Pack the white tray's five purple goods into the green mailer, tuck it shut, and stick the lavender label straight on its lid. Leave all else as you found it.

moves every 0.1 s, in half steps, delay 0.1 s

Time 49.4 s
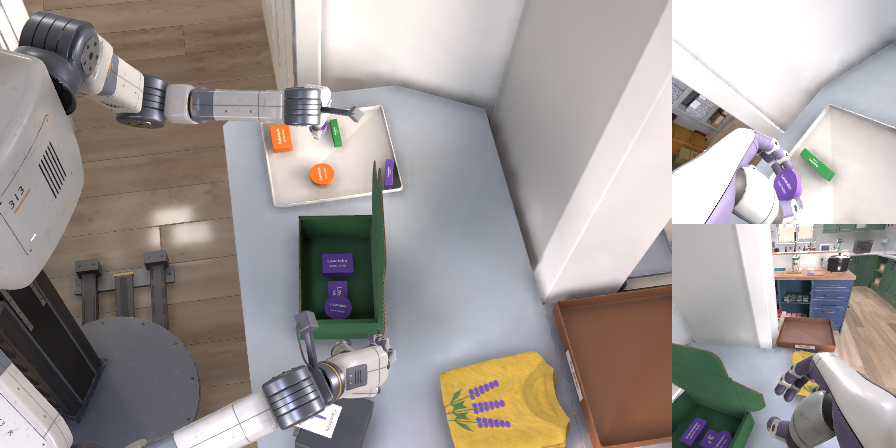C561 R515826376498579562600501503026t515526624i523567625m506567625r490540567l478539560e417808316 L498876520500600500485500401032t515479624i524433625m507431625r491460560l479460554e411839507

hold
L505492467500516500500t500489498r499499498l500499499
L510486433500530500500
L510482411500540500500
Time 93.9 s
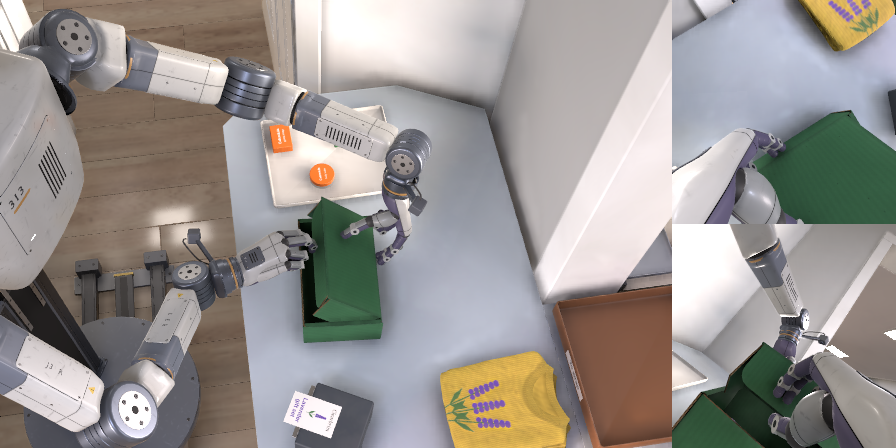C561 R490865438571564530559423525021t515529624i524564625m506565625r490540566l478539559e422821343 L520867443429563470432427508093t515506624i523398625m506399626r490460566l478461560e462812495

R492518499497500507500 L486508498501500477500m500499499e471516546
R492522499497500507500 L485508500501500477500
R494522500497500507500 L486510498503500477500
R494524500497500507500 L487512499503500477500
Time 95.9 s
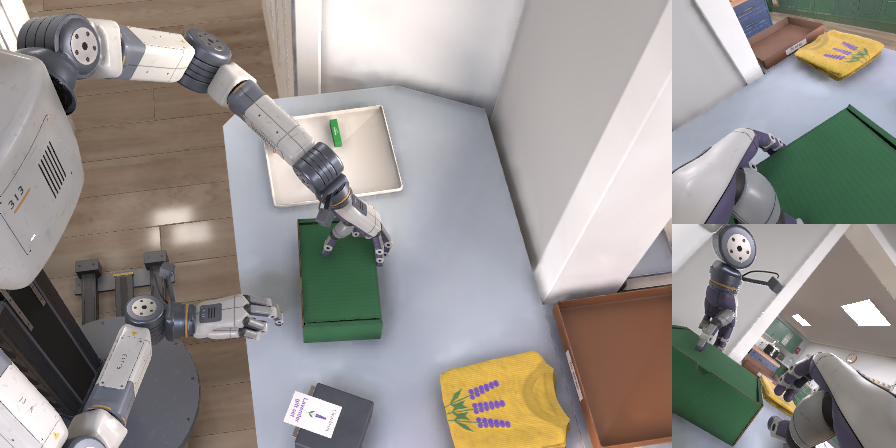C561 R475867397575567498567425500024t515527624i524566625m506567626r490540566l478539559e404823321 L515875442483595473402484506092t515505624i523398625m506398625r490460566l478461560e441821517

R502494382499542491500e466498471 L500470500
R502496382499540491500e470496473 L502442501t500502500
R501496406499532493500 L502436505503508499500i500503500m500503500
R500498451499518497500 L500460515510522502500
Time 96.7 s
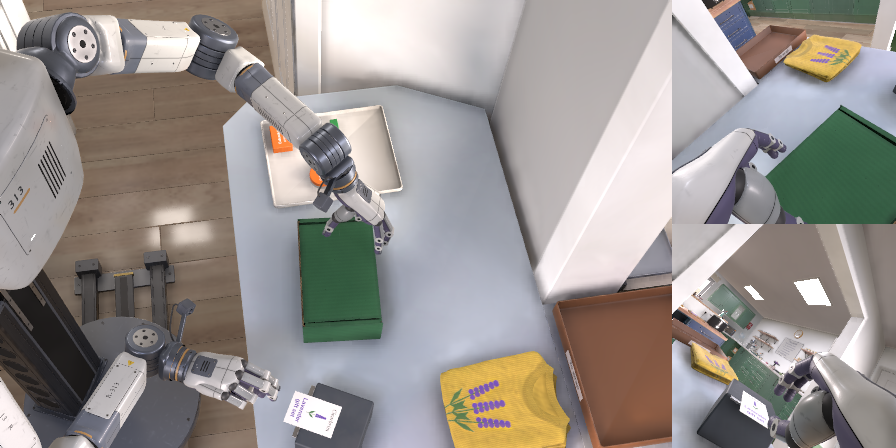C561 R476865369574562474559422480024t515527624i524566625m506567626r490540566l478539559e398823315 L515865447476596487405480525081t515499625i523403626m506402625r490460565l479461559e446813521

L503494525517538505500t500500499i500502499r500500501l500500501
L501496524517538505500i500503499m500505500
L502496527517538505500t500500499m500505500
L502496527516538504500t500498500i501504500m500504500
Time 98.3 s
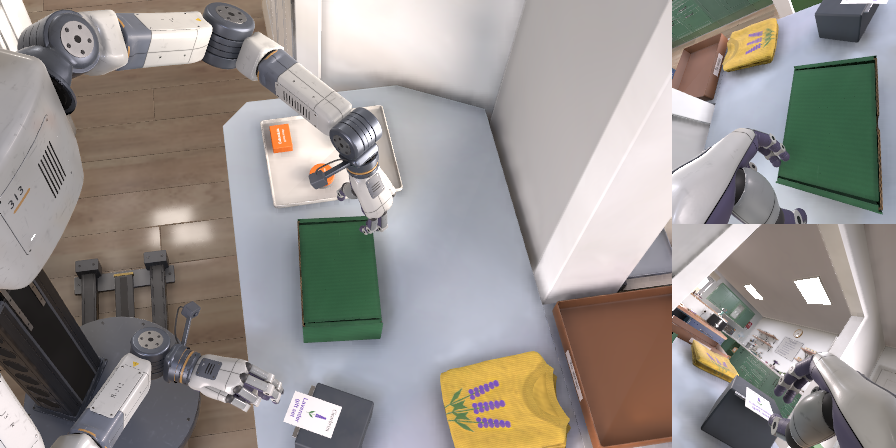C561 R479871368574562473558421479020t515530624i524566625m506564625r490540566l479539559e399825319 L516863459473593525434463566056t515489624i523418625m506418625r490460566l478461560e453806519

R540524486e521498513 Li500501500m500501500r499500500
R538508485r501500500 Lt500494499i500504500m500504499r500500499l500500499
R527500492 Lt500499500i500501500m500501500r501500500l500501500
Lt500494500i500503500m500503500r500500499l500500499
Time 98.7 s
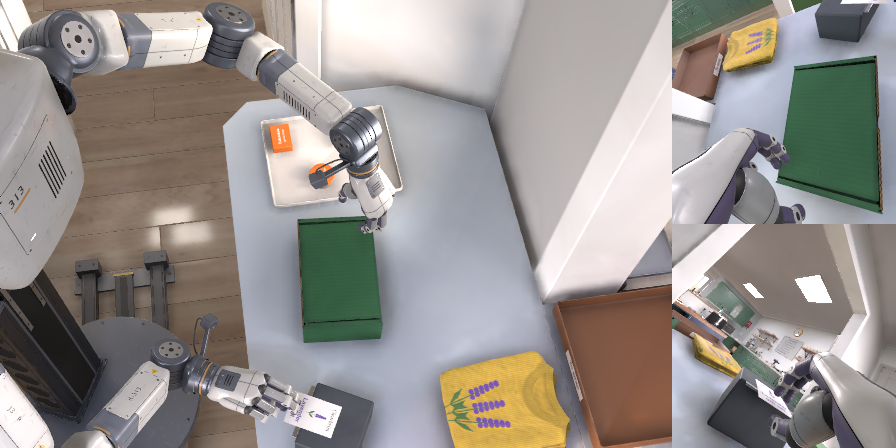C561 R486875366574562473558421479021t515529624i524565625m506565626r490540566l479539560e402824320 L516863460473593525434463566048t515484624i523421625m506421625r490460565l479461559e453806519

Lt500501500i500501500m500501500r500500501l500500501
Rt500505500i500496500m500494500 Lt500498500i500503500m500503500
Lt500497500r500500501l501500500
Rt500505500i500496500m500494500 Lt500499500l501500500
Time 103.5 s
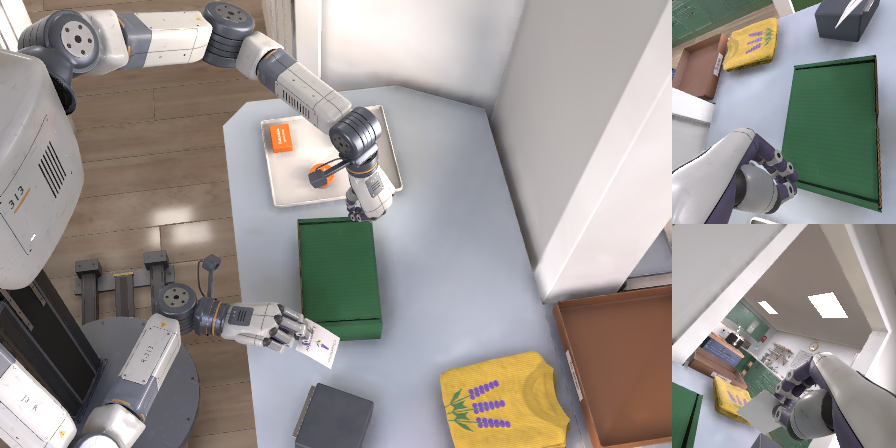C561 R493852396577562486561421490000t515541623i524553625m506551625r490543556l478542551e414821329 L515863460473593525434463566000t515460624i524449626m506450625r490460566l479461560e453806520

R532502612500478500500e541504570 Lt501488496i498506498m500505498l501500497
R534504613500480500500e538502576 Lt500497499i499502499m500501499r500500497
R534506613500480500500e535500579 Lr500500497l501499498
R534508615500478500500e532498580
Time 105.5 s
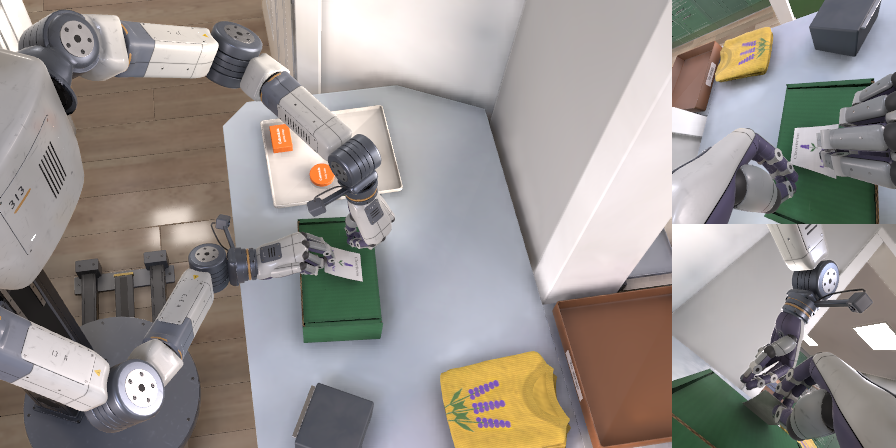C561 R501865433578562506560422515000t515541623i524553625m506551625r490543556l478542551e424823353 L515866443473593525434463566000t515459624i524450625m506450625r490459560l479459554e457810508

R485532500 L497520443
R487530499 L499524465
R494520500 L500530485
L500530496
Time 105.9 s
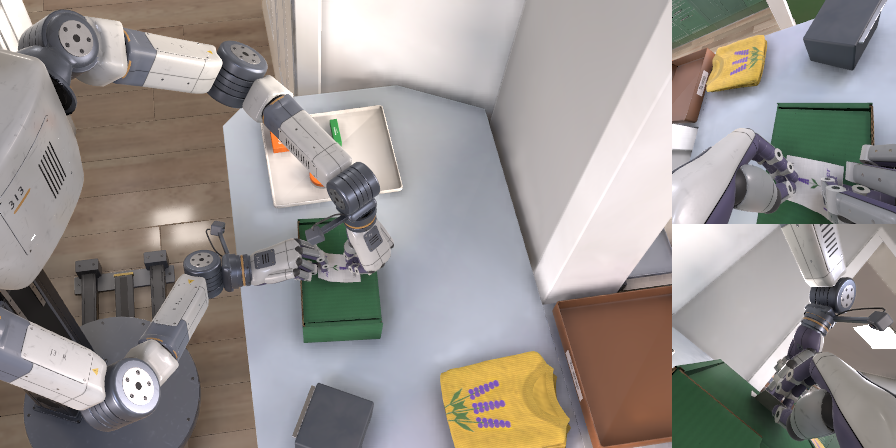C561 R498870433578562506560422515000t515541623i524553625m506551625r490543556l478542551e422825355 L514871435473593525434463566000t515459624i524450625m506450625r490459560l479459554e459813501

L500510500
L497490503
L482486501
R500500500 L468490500
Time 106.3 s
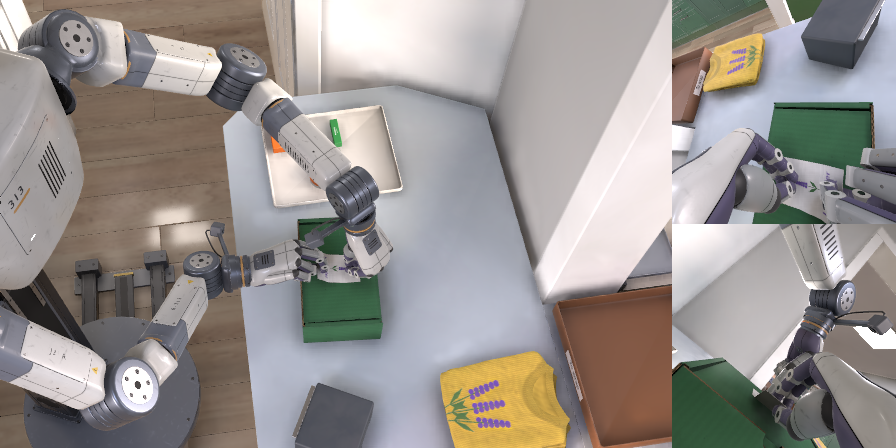C561 R498870433578562506561422515000t515541623i524553625m506551625r490543556l478542551e421825355 L513871435473593525434463566000t515459624i524450625m506450625r490459560l479459554e458813502

L470502499
L486510498
L498516499
L501516498
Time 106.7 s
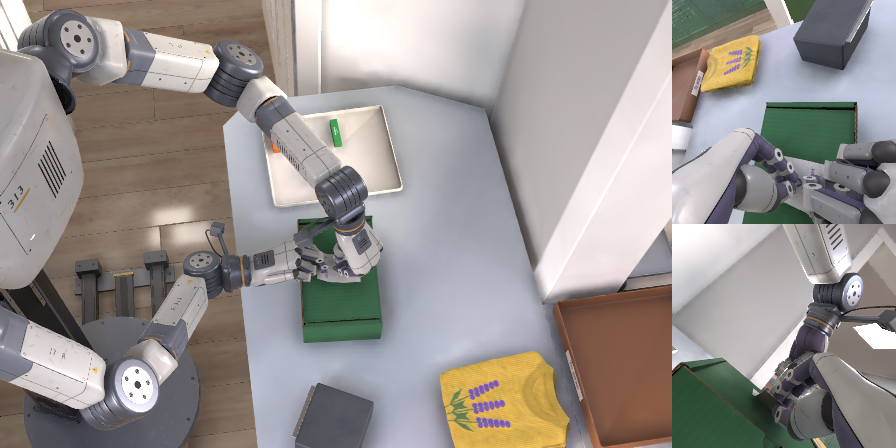C561 R498870433578562506561422515000t515541623i524553625m506551625r490543556l478542551e421825355 L510872434474593525434463566000t515459624i524451625m506450625r490459560l479459554e457814503

L500512500
hold
hold
hold
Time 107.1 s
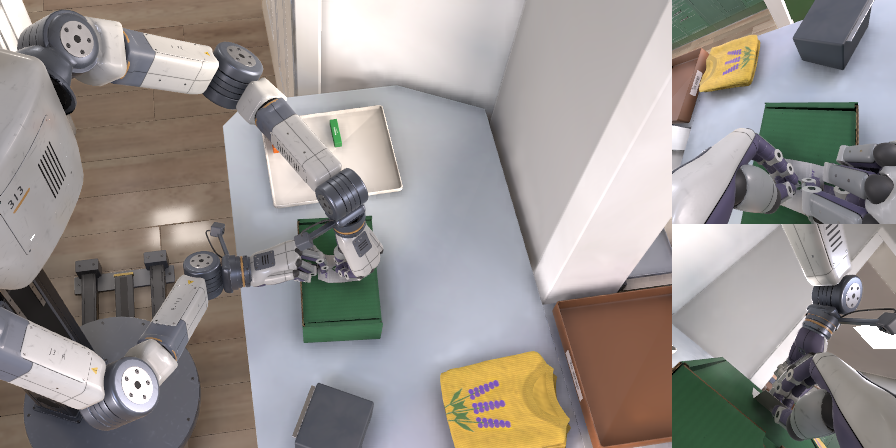C561 R498871433578562506561422515000t515541623i524553625m506551625r490543556l478542551e421825355 L510872434474593525434464566000t514460624i523453624m506450625r490459560l479459554e457814503

R501496503500500504500t500503499i499498499m500497498 Li500498501
R504492501500500506500t500501500i500501500m500500501 L499510504t501496499
R506490502499500508500t500498500i500502500m500502500 Li501498501
R506492502500500511500t500496500i500504500m500504500
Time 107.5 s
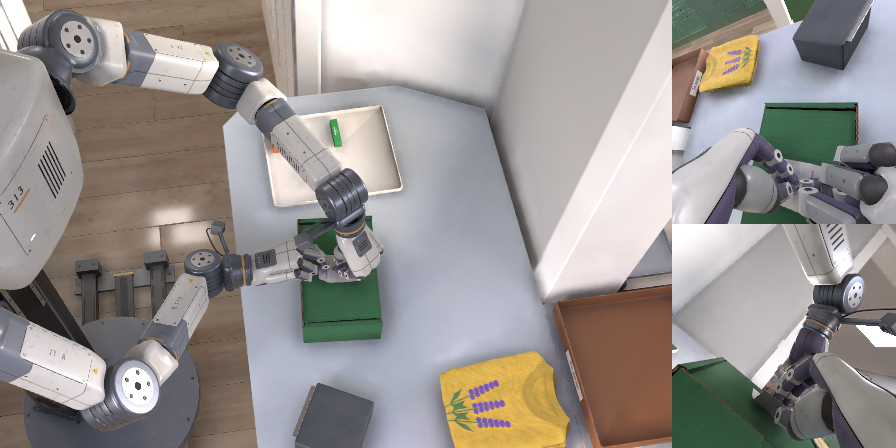C561 R499870434576564506563424516000t515538624i523554624m506552625r490543556l478542551e422824354 L510872434474593525434464566000t514460625i523453624m506450625r490459560l479459554e457815503

R506494502498500521500t500496499i500504500m500505499 Lt501496498
R504496500498500532500m500504500 L499510504i501497501
R504496500498500538500e519478484 Lt500496498
R503498499497500540500
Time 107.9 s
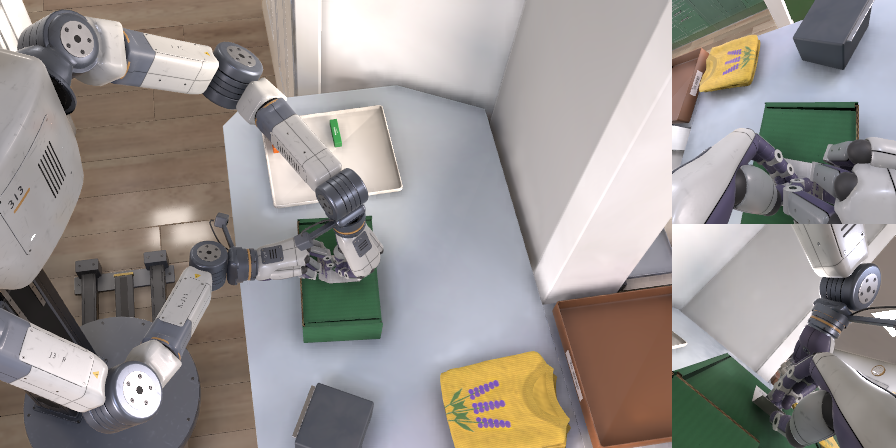C561 R499870434563577505576437516009t515533624i523558624m506556625r490543556l478542551e424822352 L510873434474593525434464566000t514460624i523453624m506451624r490459560l479459554e457815503

R500498500497500535500 L499510504t500496499
R493498501499500530500t500502499
R483496500499500519500t500502500 Lt501493498i501498501m500502500
R472492500 Lt501490496i500499500m499503499r499499498l500500499
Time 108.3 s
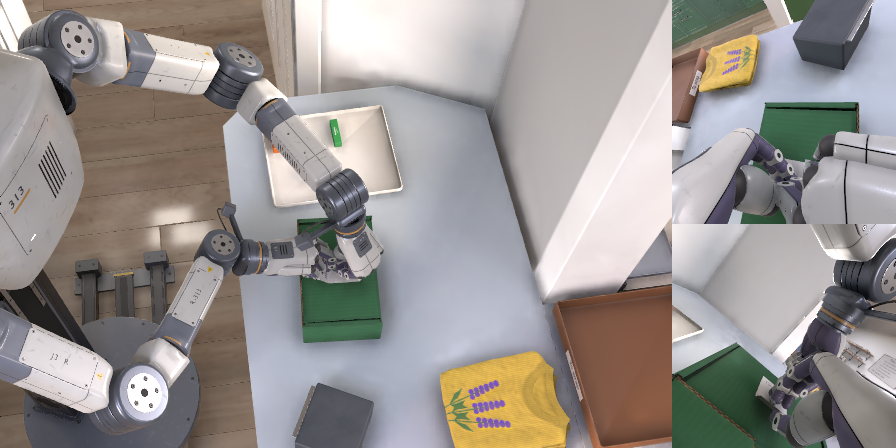C561 R498870433547588504587453517008t515535623i523558624m506557625r490543556l478542551e427819350 L510873434473593525434463566000t514461624i523454623m506452624r490459560l479459554e457815503

R472478500e503492486 Lt501494498i501496501m499500500l500500498
R475462497t499495500i500506501m500508501r500499502l500499501 Lt500496499i501496502m500499501l500500499
R473454482t499483500i501515501m500517501r500497503l501497503 Lt500497499m500498501r500499500
R463460464t500478500i500515501m500516500r500498506l500499504 Lr500500501l500500501
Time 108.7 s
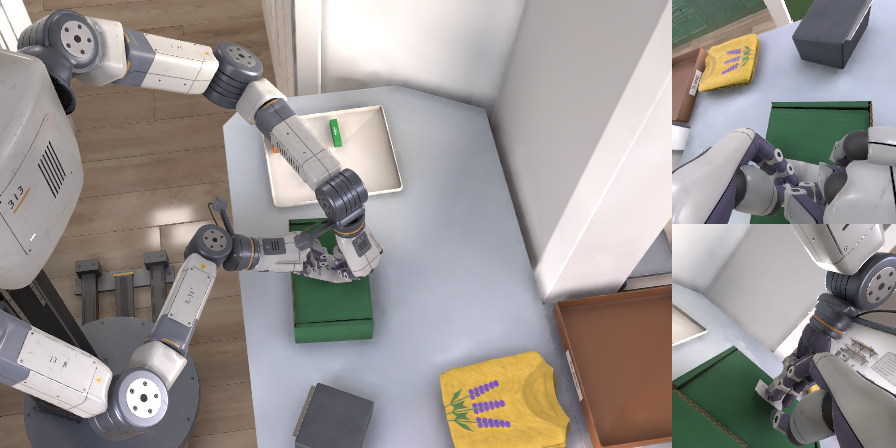C561 R493864432546589504587454517018t515531624i524564625m506564626r490542557l478541552e427817347 L509873434473593525434463566000t514461624i523455623m506452624r490458559l478459553e457815503

R453464445t500480499i500510500r500499504l500499503e484490433
R448468432t500486499l500501504e478488422 Li502495501r500500501
R445474428r500500502l501499504e472486420 Lr500500501l501500501
R449478434t500497500l501499504e469488427
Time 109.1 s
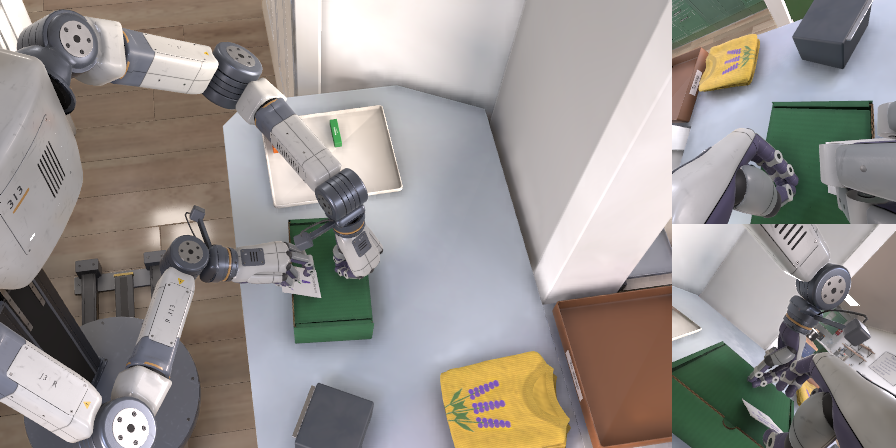C561 R483858420546589504587454517049t515510623i524574625m506574625r490541562l478540557e423815333 L510873434474593525434464566000t514461624i523453623m505452624r490458560l478459554e457815503

R466486456t500501500r500500502e478490452
Rt500503501r500500502e491496479
R501500498t500504501r500500502
Rt500505501r500500502 Li501497502
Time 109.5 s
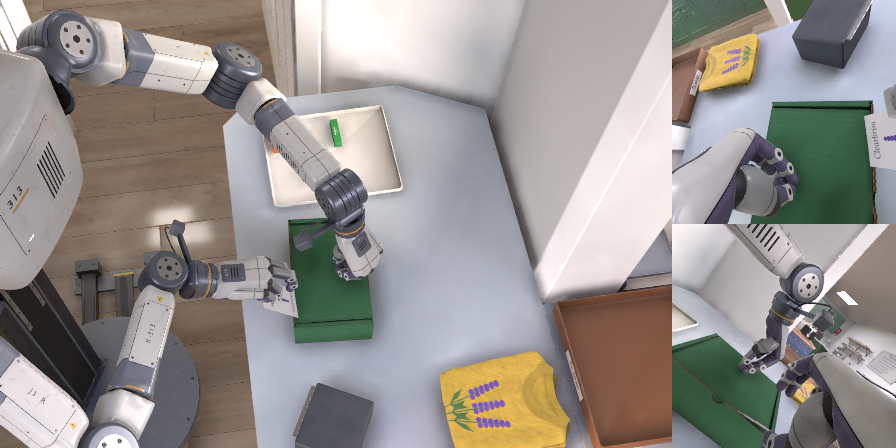C561 R478856415546589504587454517047t515512624i524574625m506574625r490540564l479539559e420814327 L510873434474593525434464566000t514461624i523453623m505452624r490458560l479459555e457815503

Rt500505500
R503500499t500505500r500500501
Rt500504500
R503500497t500503500 Li501496501
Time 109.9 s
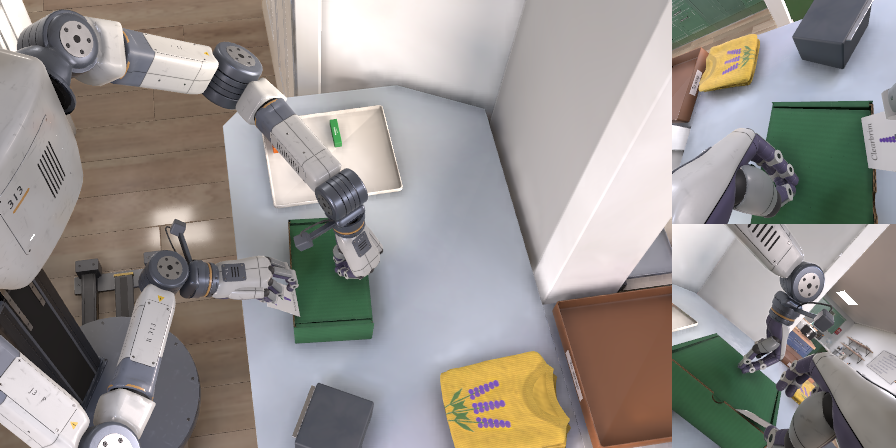C561 R478856415546589504587454517041t515518624i524574625m506574625r490540566l479539559e420814327 L510873434474593525434464566000t514461624i523454624m505452624r490458560l479459555e457815503

hold
hold
hold
hold
R501486503502504501500i500495500m500495500 L500486504502500501500
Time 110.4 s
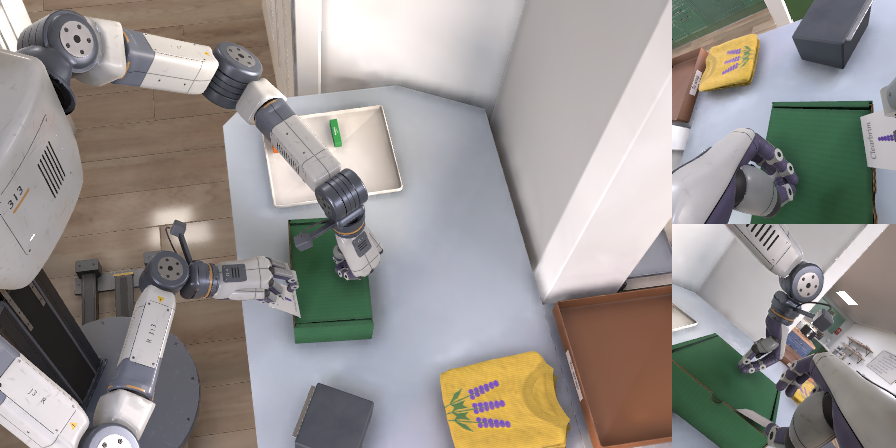C561 R479856414546589504587454517040t515519624i524574625m506574625r490540566l479539559e420814326 L510873434474593525434464566000t514461624i523453623m505452624r490458560l479459555e457815503

R505472509502506501500t500499500 L502468512505500504500
R529476529502508501500i500495500m500495500 L507464525513504512500
R559494547502510501500t500501500i500500499m501500500e535502562 L510476541520506519500i500501500
R577508559504510501500t500505500i500499500m500499500r500500499l500500499e540502578 L512486550525508523500
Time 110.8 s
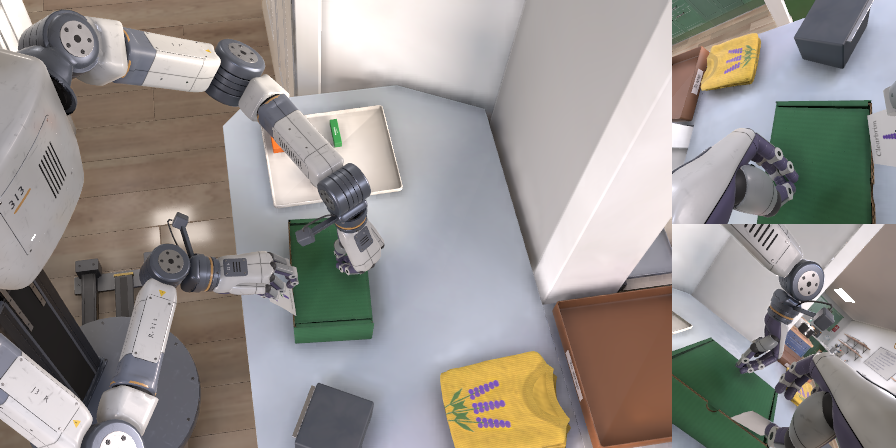C561 R482852418546589503588454513035t515518624i524569625m506569625r490540566l479539559e424814333 L510868438470590531437457564000t514460624i524450625m505451625r490458560l479459555e460811503

R582510563504510500500t501510499i500497500m500498499r500500497l500500498e536500581 L513490553526508526500m501501499
R580510563503508499500t501511498i499496499m500496498l501500497e531500584 L514490551526508526500t500497499i499501500
R574510558503508499500m500497499r500500497e527498582 L510490545525506523500
R548506537t500507499i500495499m500495499r500500497l501501497 L505492530517504516500m500501500
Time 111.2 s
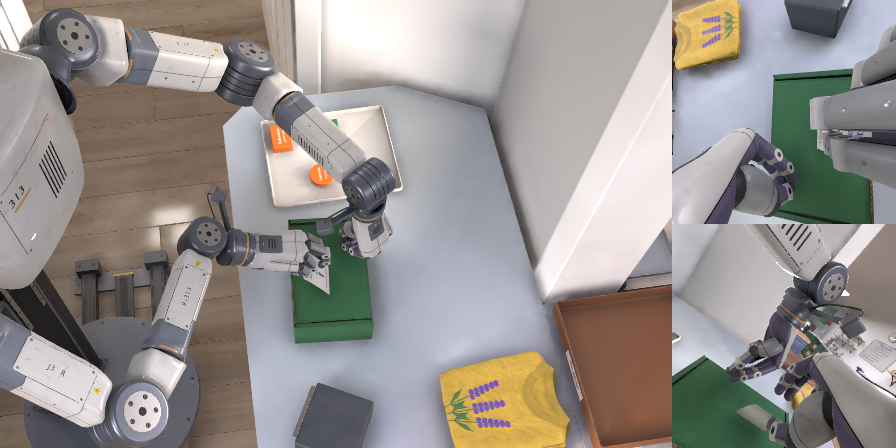C561 R498854430546589502589454506023t516528623i523566624m506567624r490540563l479539557e430814349 L512865448458577547449437558000t514460624i524450625m506450624r490458560l479459555e465807498

R519502516r500500497
Ri500497500r500500497l500500498
Rt500503500i500497500m500497500r500500497l500500498
Rt499493502i500505501m500504502r500500505l500499504
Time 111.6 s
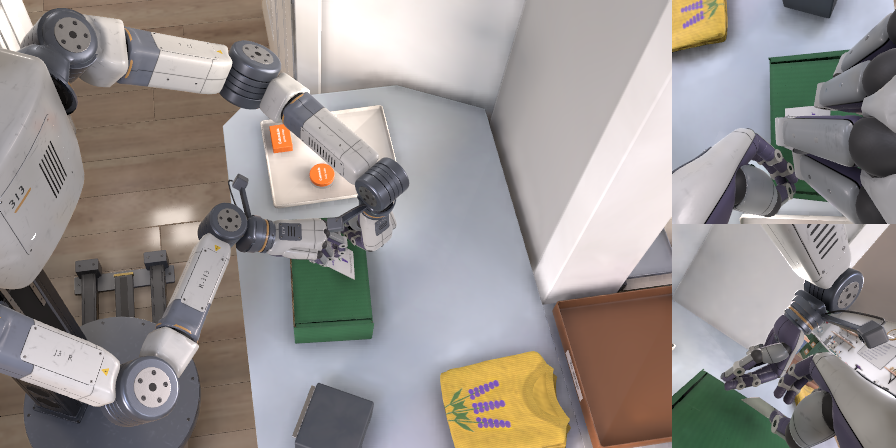C561 R502854433546589502589454505013t516533622i523562624m506562623r490540560l479540554e431814352 L512864451455572552453431555000t514460624i524450625m506450625r490458560l479459555e466806497

Rt499491502 L502500501
Rt499490502
Rl500500502
R497502501r500500502
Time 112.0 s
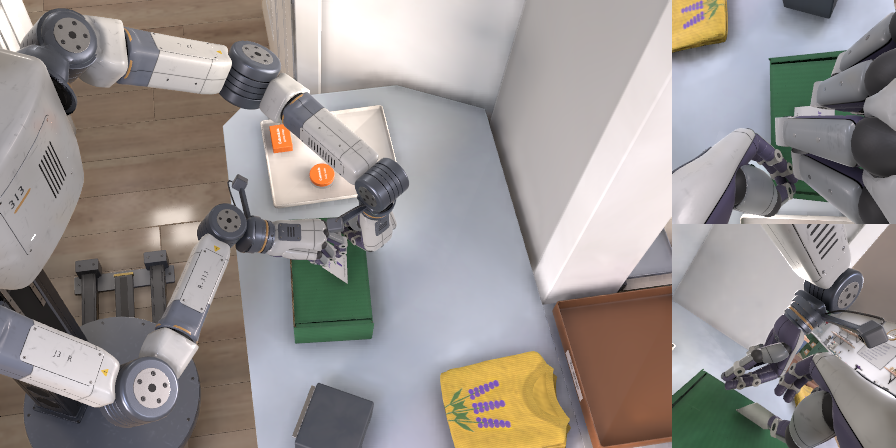C561 R502854433546589502589454505026t515525625i523566625m506566625r490540565l479539558e431814352 L512864451455572552453431555000t514460624i524450625m506450625r490458560l479459555e466806497

hold
hold
Rt500501500
Rt500502500
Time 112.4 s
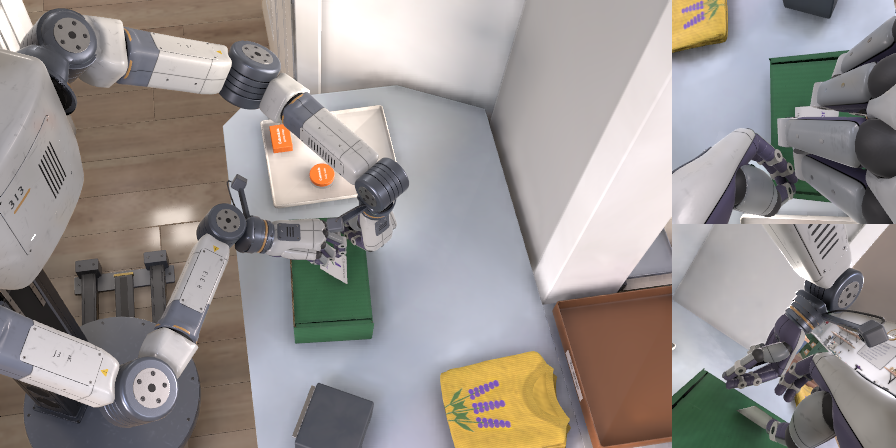C561 R502855433546589502589454505028t515523625i523567625m506566625r491540566l479539559e431814352 L512864451455572552453431555000t514460624i524450625m506450625r490458560l479459555e466806497

R506498500500498500500t500503500
R516498504497494501500
R514504503496492500500t500502500
R500518504t500502500
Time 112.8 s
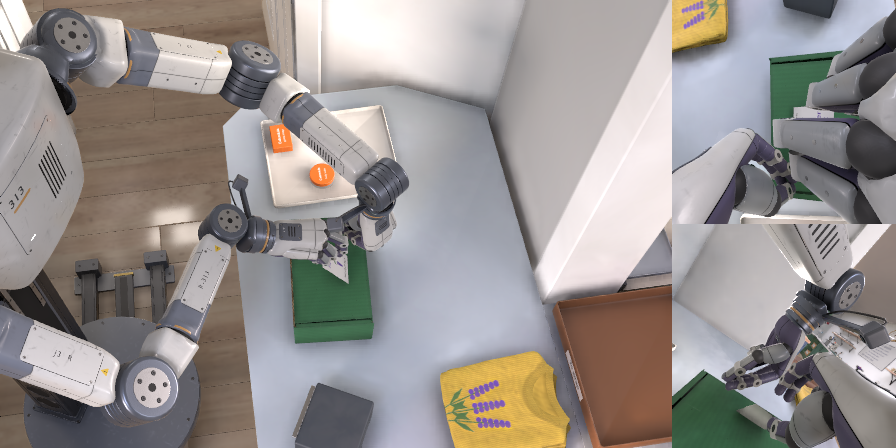C561 R503854434546589502589454507025t515526625i523567625m506566625r491540566l479539559e432813352 L512864451455572552453431555000t514460624i524450625m506450625r490458560l479459555e466806497

R486530498
R479536498 Lt499496499
R479536498 L499504487
R481538499e489512500 L497512464
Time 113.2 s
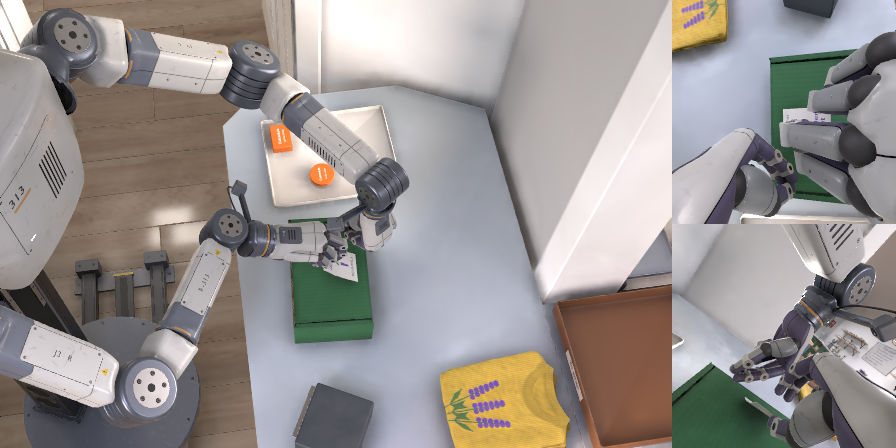C561 R501860434546589502588454509024t515528625i523567625m506566625r491540566l479539559e429816352 L512864451455572552453431555000t514460624i524450625m506450625r490458560l479459555e466806496

R486538498 L496518445
R488538497 L495520438
R492530499 L496520445
R494516500 L497522460
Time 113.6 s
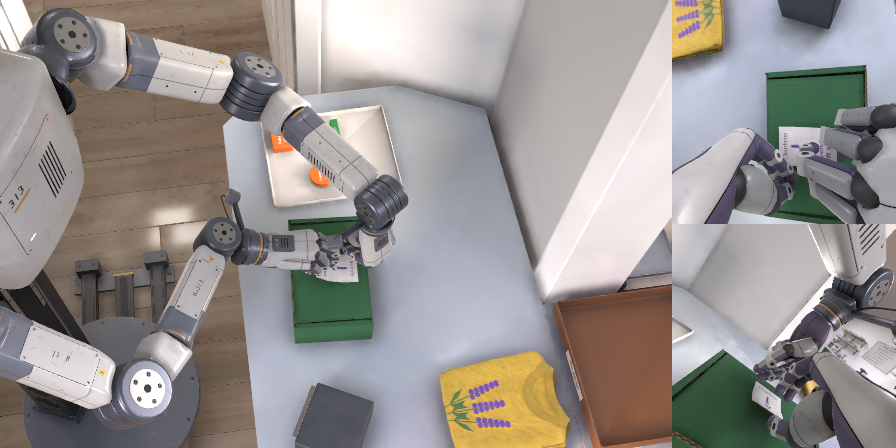C561 R498867433546589502588454509023t515528625i523567625m506566625r491540566l479539559e427819352 L512868441455572552453431555000t514459624i524450625m506450625r490458560l479459555e467808487

Rt500499499 L498526478
L497528490
L499522497
Rt499499500 L500514500t500497499
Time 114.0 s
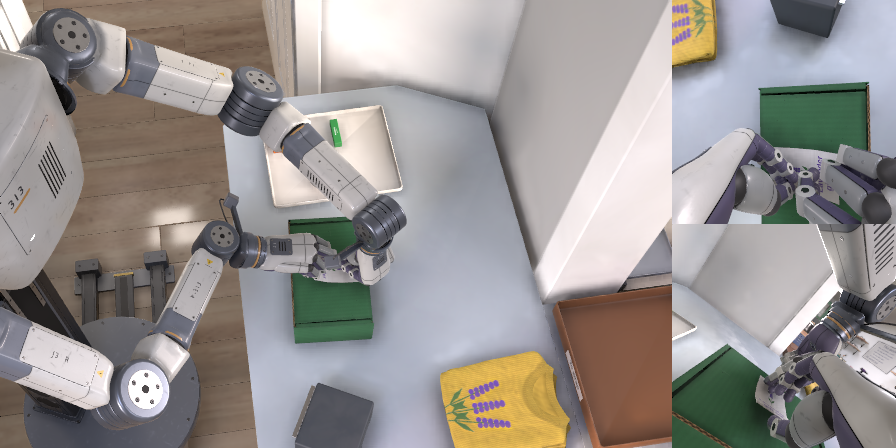C561 R498868433546589502588454509024t515528624i523567625m506566625r491540566l479539559e427819353 L511872437455572552453431555000t514460624i524451625m506453624r490458560l479459555e467809483

hold
L499510504m500497501
R502502501
Li500501500m500496502
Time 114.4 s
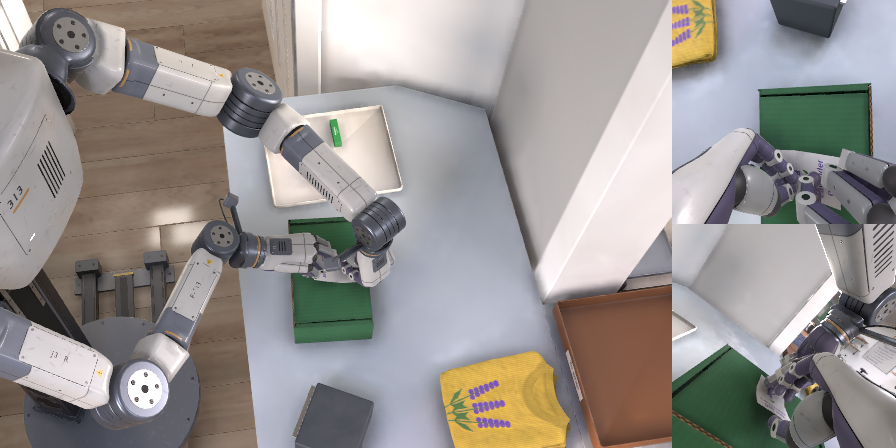C561 R497868433546589502588454509024t515528624i523567625m506566625r491540566l479539559e427819353 L511872436455573552452432555000t515462624i523451625m506455623r490458560l479459555e467809483

hold
Lm500495502
Lt500496498
hold
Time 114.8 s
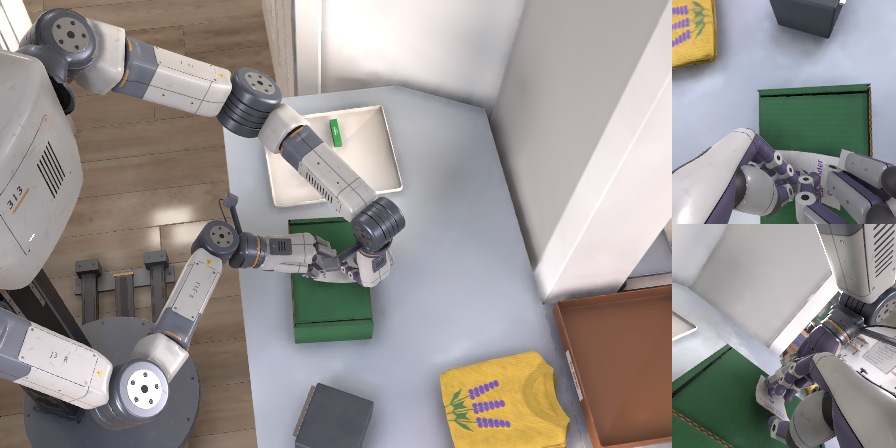C561 R497868433546589502588454509024t515527624i523567625m506566625r491540566l479539559e427819353 L511872436455573552452432555000t515462624i523452625m505455623r490458560l479459555e467809483

hold
R504500500
hold
hold
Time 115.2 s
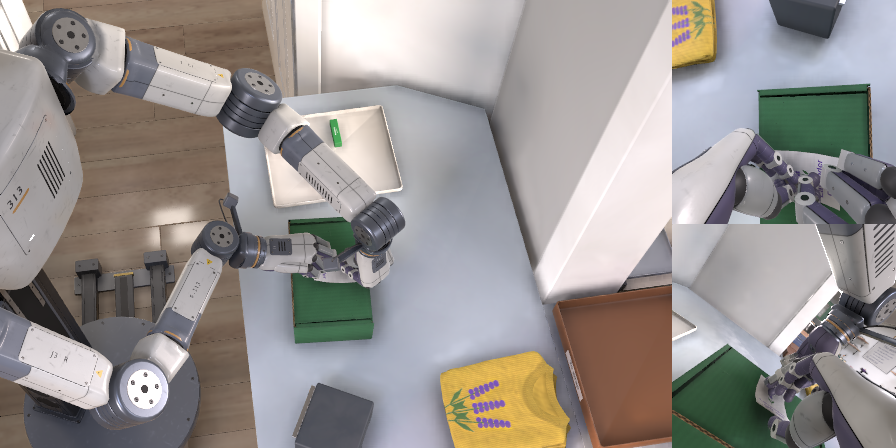C561 R498868433546589502588454509024t515527624i523567625m506566625r491540566l479539559e427819353 L511872436455573552452432555000t515462624i523452625m505455622r490458560l479459555e467809483

Lt500496499
R504502501
hold
hold
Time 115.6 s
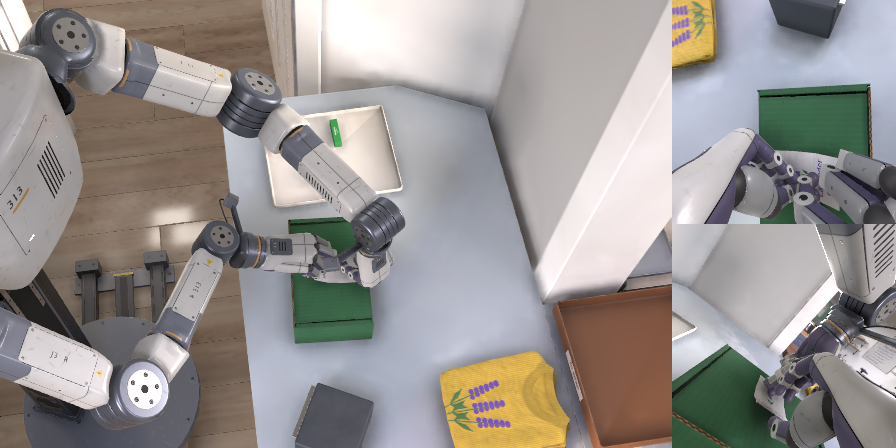C561 R498868433546589502588454509024t515527624i523567625m506566625r491540566l479539559e427819353 L511872436455573552452432555000t515462624i523452625m505455622r490458560l479459555e467809483

Rt501500500 Lm500494503
L500506506
L500494506
L503484508
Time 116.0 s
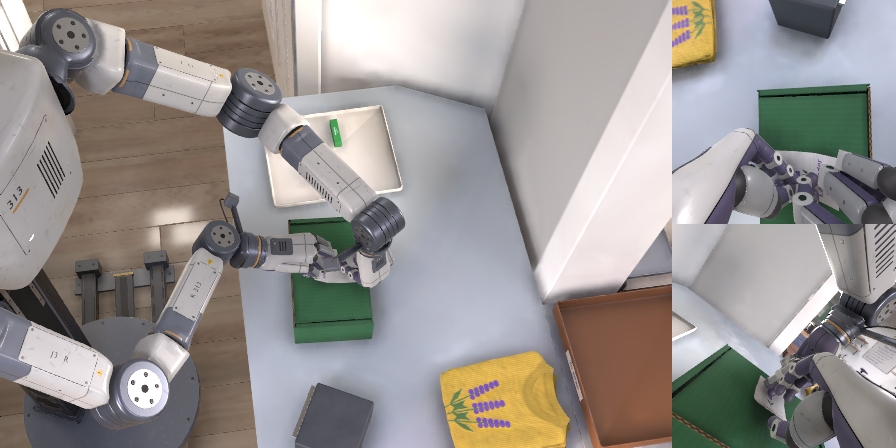C561 R498868433546589502588454509024t515527624i523567625m506566625r491540566l479539559e427819353 L511872436455573552452432555000t515462624i523452625m505454623r490458560l479459555e467809484

L517484505
R502500501499500502500t500493500i500507500m500507500 L528492500m500499500
R503502499498500514500 L520504497t501498499
R507504499498500525500 L510514497m500501499
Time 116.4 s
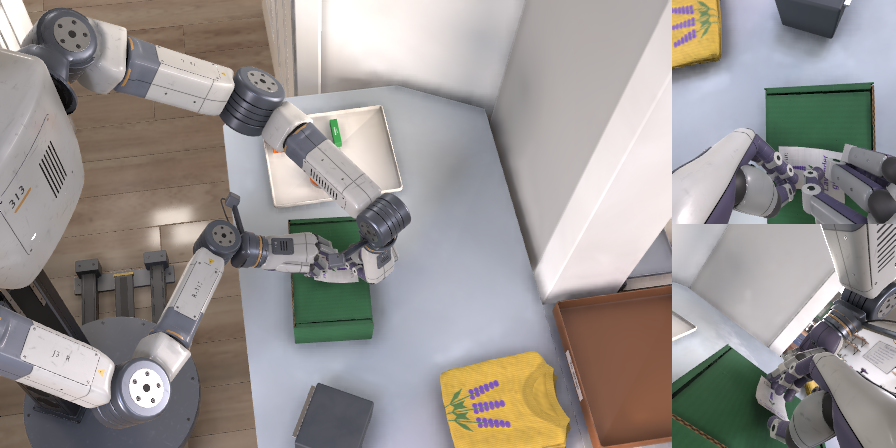C561 R498869434545589502589455509031t515524624i523570625m506570625r491540566l479539559e427819353 L514870437455572552453431555000t514460623i524451625m505450625r490458560l479459555e468807482

R509506499497500533500 L501520498t501498499
R510506502497500533500e524474510 L500520500
R510506502497500533500 Lt501497499e501498503
R510508502497500533500
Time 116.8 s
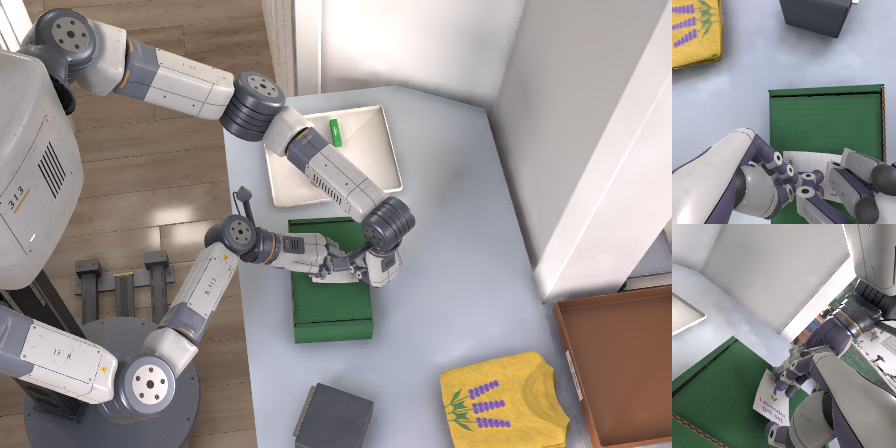C561 R499870433525597500596475509038t515520624i523574625m506573625r491540566l479539559e432814355 L515872436455573552452432555000t515462623i523452625m505455622r490458560l479459555e468807480

R508508501498498532500
R508510501500498528500
R506512500499500523500 Lt500496499
R504512501499500519500
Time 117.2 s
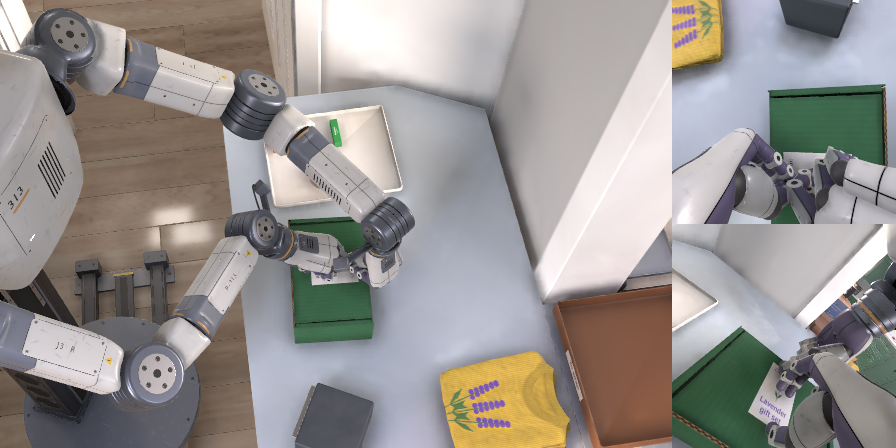C561 R499872434505600500599495510038t515520624i523574625m506573625r491540566l479539559e434811358 L515872436455573552452432555000t515462623i523452625m505455622r490458560l479459555e469807481

R502508501497500512500
R502504501
Lt501494498i499501499m500496502r500500499l500500499
Rt500498501i501502501m500503501
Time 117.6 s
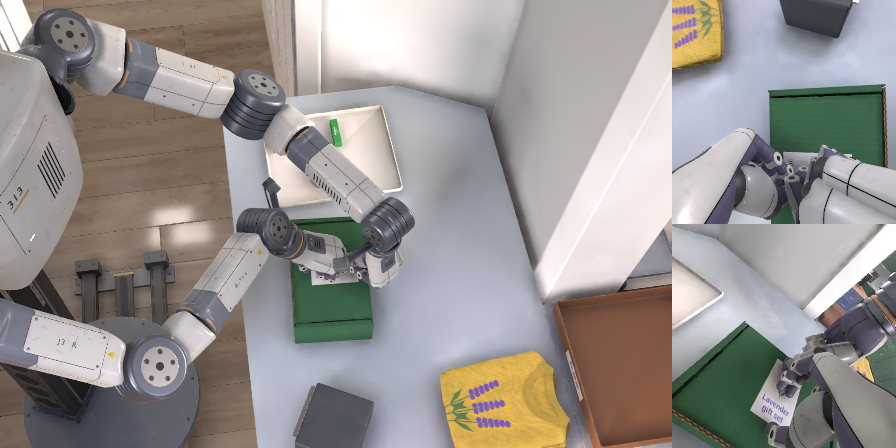C561 R499872433499600499599502510038t515520624i523574625m506573625r491540566l479539559e435811360 L515872436455573552452432555000t515462624i523452625m505455622r490458560l479459555e469807481

R500506500t500498500m500503500 Lr500500498
R497506501t500496500i501505501m500506500 Ll500500499
R496506500i501505501m500506500 Lr500499499
R496506500t500495500i501508500m500508500 Lm500497502r500499499
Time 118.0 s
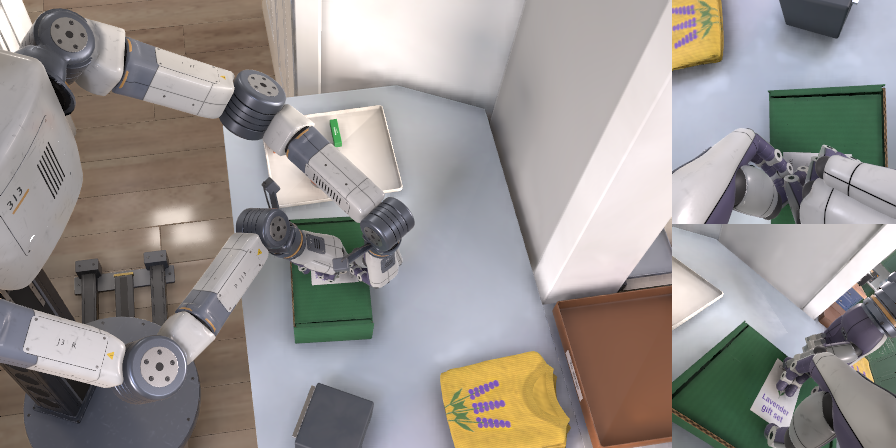C561 R499872433499600499599501510044t515517624i523575625m506577625r491540566l479539559e435811359 L515872436455573552452432555000t515461623i523451625m505455622r490459559l478459553e469807481

R496508500i501508500m501506500 Lt501494498l501499499
R496508500 Lt501495499m500496502
Ri501506500
Ri501506500 Lt501496499
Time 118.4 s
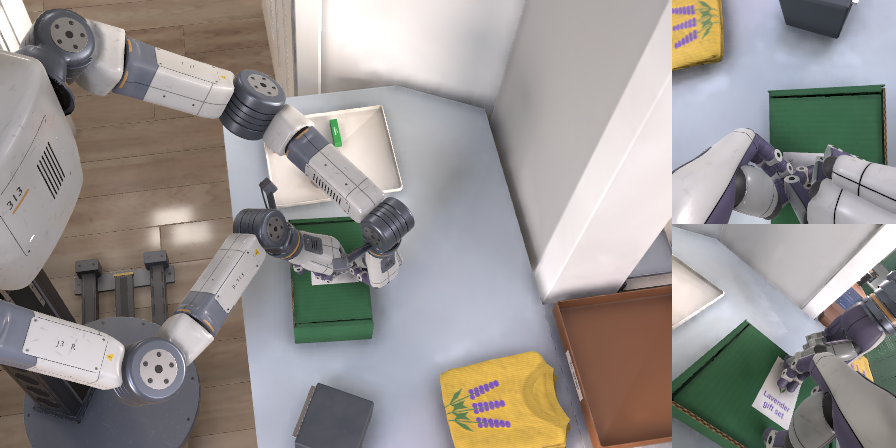C561 R498872433499600499599501510053t515514624i524580625m507583625r491540566l479539559e434811359 L515872436455573552452432555000t515461623i523451625m505455622r490458558l479459552e469807481

Li500501500r500500501l500501501
Ri500504500m500499500
hold
Ri500502500m500498500
R502510501
R502512501i500501501m500498501
Rm500498501
R500504500m500498501 Lt501495498
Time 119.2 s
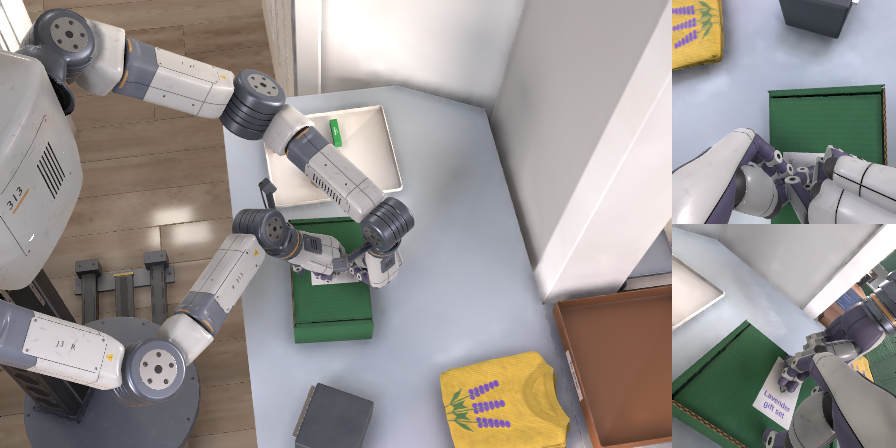C561 R498872433499600499599501510053t515513624i524581626m506581625r491540566l479539559e434811359 L515872436456573552452432555000t515461624i523451625m505455622r490458559l478459553e469807481

R497494501500500500500i500502500m500498500 Lt501496498
R479490498501500492500i500501500m500498500
R453494494501500481500i500499500e482516460 Lt500497499m500495502r500501501l500500501
R445506491502500479500i500498500m500501500e476522462
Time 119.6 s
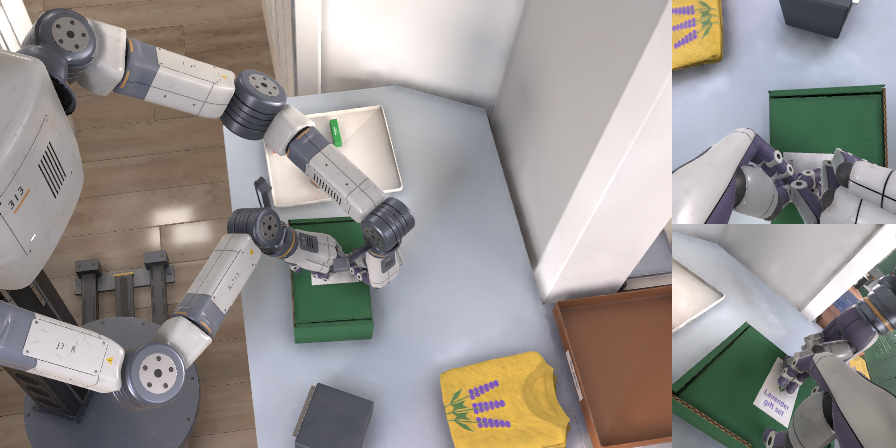C561 R494871433505600499599495510053t515513624i524582626m506579626r491540566l479539559e433813355 L515872436455573552452432556000t515462623i523452625m505456622r490458559l478460554e469807481

R465514495502500486500m500501500e482516480
R489520500500500494500 Lm500495503
R501524503499500497500i500499500
R504518501
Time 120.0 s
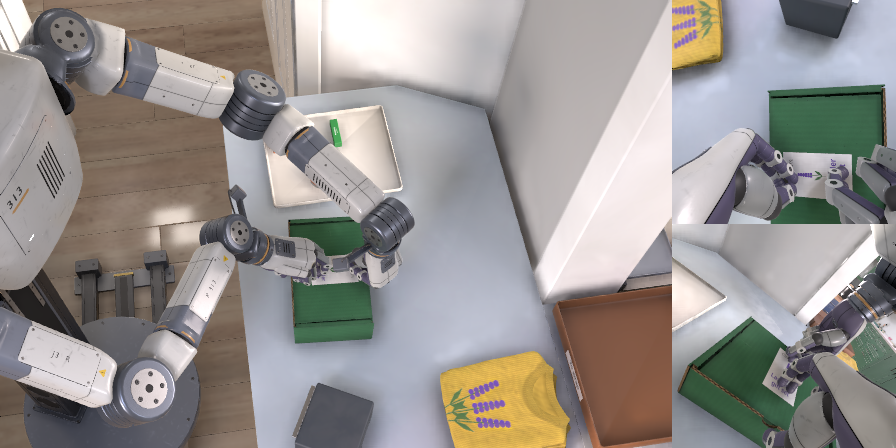C561 R490874432512599500599488510052t515513624i524580626m506580625r491540566l479539559e430816352 L515872436455573552452432555000t515462623i523452625m505455622r490459560l478460554e469807481

R500512500
hold
hold
hold
R501490498i500499499 L496490509i500500499m500495502r500500501l501500501
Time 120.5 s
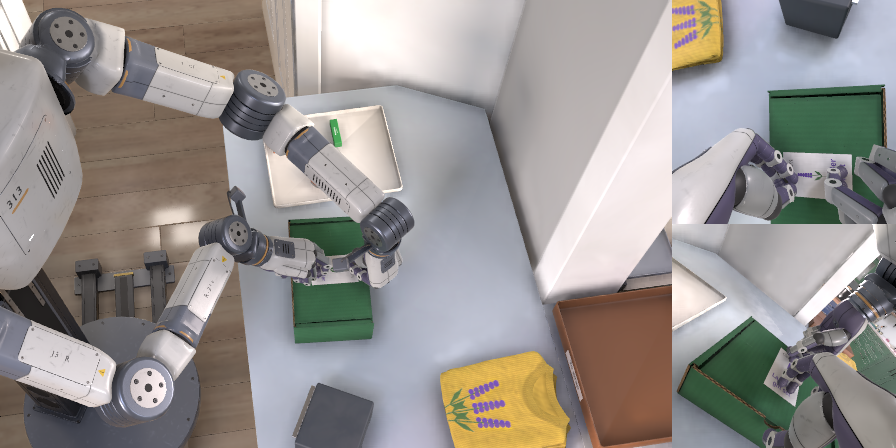C561 R490874432514599500599486510052t515513624i524580626m506580625r491540566l479539559e430816352 L515872436456573552452432555000t515462623i523452625m505455622r490459560l478460554e469807481

R498470495 L497470514t500503500i501494501m500489503r500500502
R491458485 L495458524t500513501i502485501m500483502r500502503l500500502
R479458477i500501500 L493458534t500519501i502480501m501482501r500502504
R471464469e499486459 L488464540i500486500m501483500l500500502
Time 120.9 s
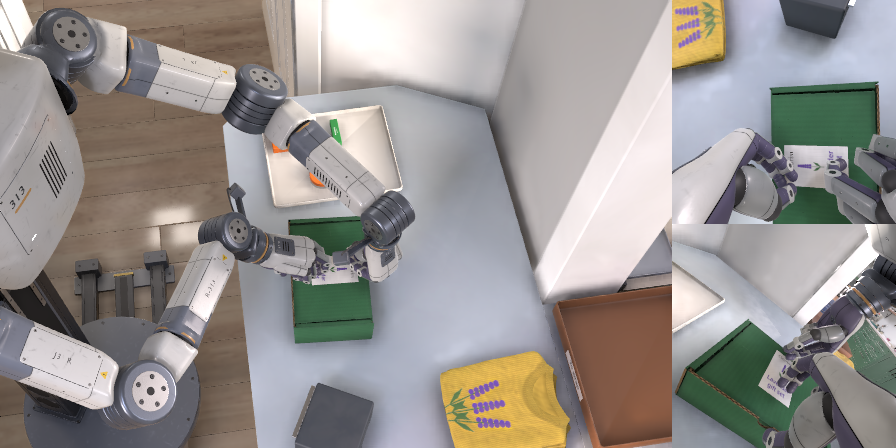C561 R488869431512599500599488510052t515513624i524579625m506580626r491540566l479539559e430814348 L515867439455573552453431555011t515468624i525442626m505441625r490460562l479460556e469805487

R471466469 L487468544i499490499r500500502
R474470468 L488468545i499495500r500499501l500500502
R475470466 L490470546r500499501
R474470468 L490468546t500500501
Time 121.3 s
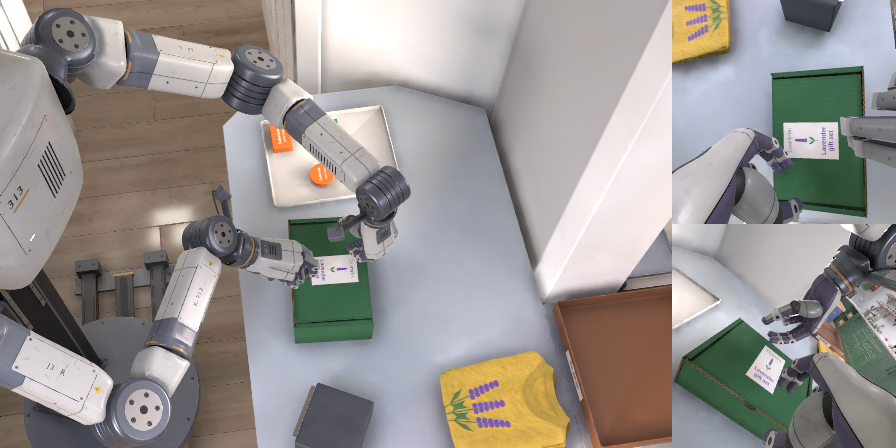C561 R483862424513599500599488510052t515513624i524580625m506580626r491540566l479539559e429812340 L512860448455573552453431555036t515480624i524429625m506428625r490460565l478460558e467804496

R471468469 L488468545t500499500l500501501
R470468467 L488468545t500499500l501501501
R471470469e493488465 L490470541t500499500m500501500
R482482480e498488478 L493482527
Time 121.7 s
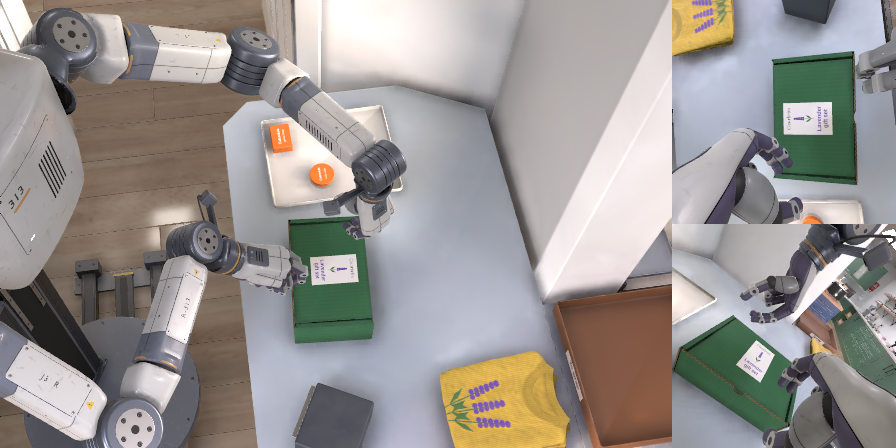C561 R477856418512599500599488510052t515513624i524580625m506580626r491540566l479539559e427811333 L510854457455573552453431555036t515479624i524428626m506428625r490460566l479461559e465802505

hold
R501500498 L501500503
hold
hold
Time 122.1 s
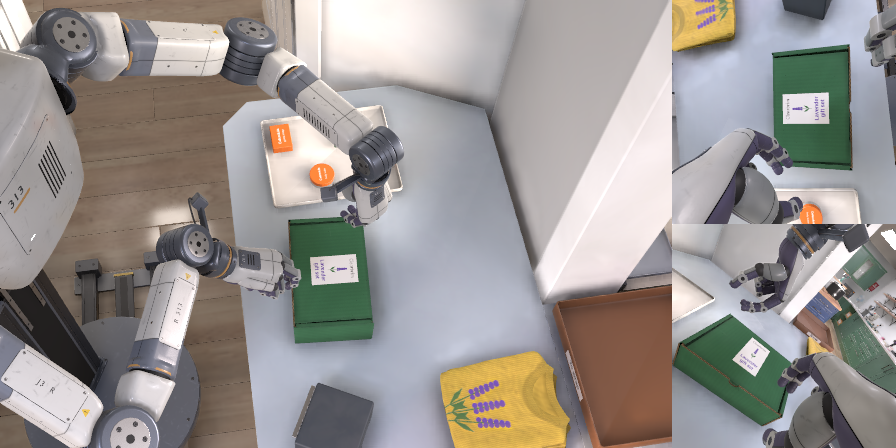C561 R476854416512599500599488510052t515513624i524580625m506580626r491540566l479539559e427810332 L510852459455572552453431555035t515479624i524428626m506428625r490460566l479461559e465801506

hold
hold
R498500499
hold
